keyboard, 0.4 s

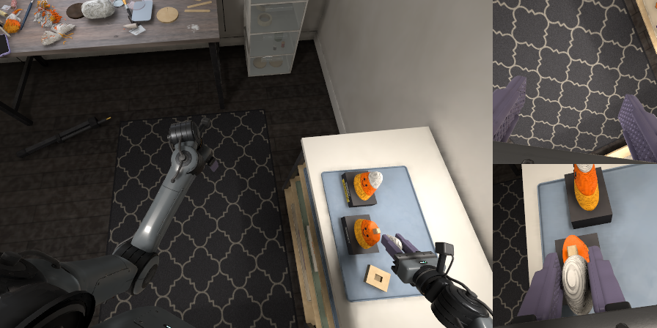R 412 695 38, -5 73 68, 100 0 8, 29. L -155 781 320, 7 100 5, 82 -3 -57, 94. Base. Camera 900, 0 93 36, 100 0 0

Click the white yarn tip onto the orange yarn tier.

R> a9 f7 w36 x28
